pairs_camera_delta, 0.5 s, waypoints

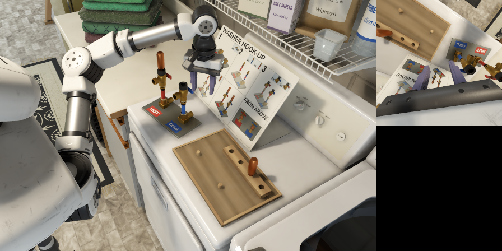R 47 -118 960, 1 71 70, -94 -23 25, 47. Base. Camera 1730, 0 -72 -70

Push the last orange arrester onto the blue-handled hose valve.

position x=+121 y=+150 z=-57 rotation rx=-0.6 ry=+0.1 rz=-0.1 | base forward=+0 left=+0 turn_left=+0.0
